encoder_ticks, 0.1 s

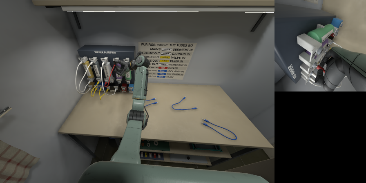R joints 94 56 75 59 -94 124, 268 -745 343, 95 -27 18, 12 -20 -97, 0, tips 23 42 127, 25 68 131, 8 54 76, -13 50 68. Torso joints 504. Base. Head -86 43. Camera 36 -83 690, 5 -73 -68, -100 -7 0
3112,2684,2904,2714,975,3459,0,23,42,127,25,68,131,8,54,76,-13,50,68,504,0,0,2048,1070,2536

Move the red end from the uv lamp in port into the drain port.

3113,2683,2908,2714,974,3458,0,26,68,112,30,42,112,8,55,76,-14,52,67,504,0,0,2048,1070,2536
